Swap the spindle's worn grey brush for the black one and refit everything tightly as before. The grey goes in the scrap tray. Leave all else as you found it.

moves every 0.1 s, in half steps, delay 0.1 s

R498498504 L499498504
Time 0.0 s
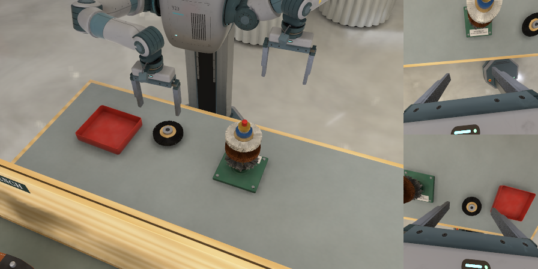C548 R459720476500600500406500534128e399664536 L566704494500600500406500534128e625638555

R481494504500506500500
R457488507500514500500
R424480508500524500500
R396474513500532500460
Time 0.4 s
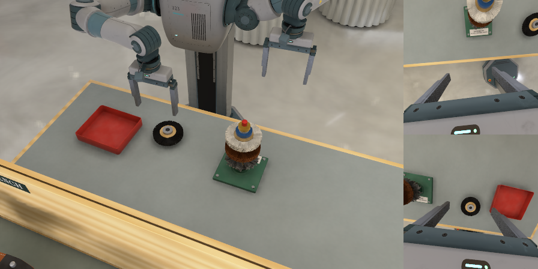C548 R456719476500600500407500538128e398664537 L566704494500600500406500534128e625638555

R377470513500538500460
R369468513500540500462
R369468513500542500500
R369468515500542500500 L500498502
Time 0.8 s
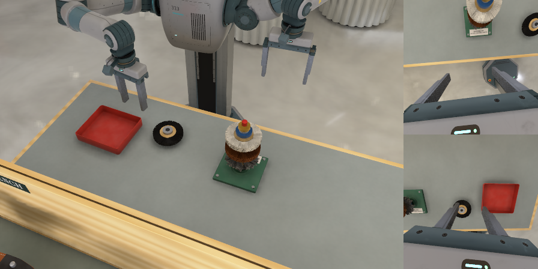C548 R436714478500600500417500556060e385662543 L566704494500600500406500534128e625638555

R369468515500542500500
R369468515500542500500e440486547
R367468513500542500500
R369468513500542500500
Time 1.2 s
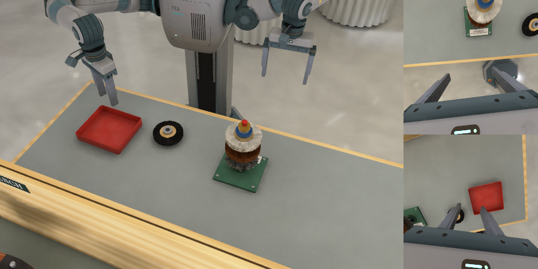C548 R415709480500600500433500575060e373660551 L566704494500600500406500534128e625638555

R369468513500540500500
R369468513500542502500
R377470514500538502500
R394474513500534502500
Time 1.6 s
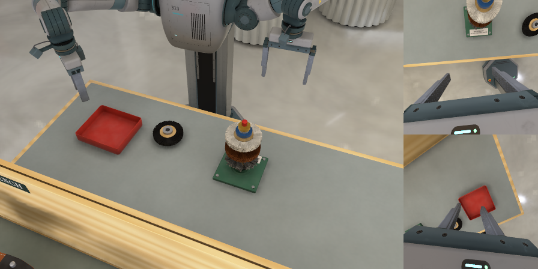C548 R393704481500600500453500588060e365659558 L566704494500600500406500534128e625638555

R424482510500524500500
R457490507
hold
hold
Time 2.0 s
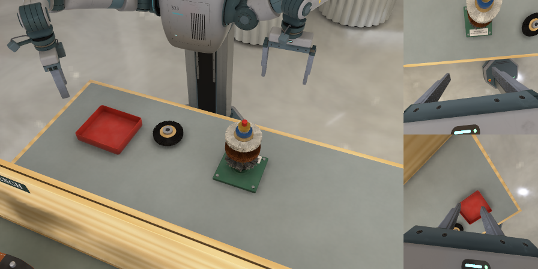C548 R381702483501600500465500594060e361658562 L566704494500600500406500534128e625638555

hold
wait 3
R499498504
R499496506
hold
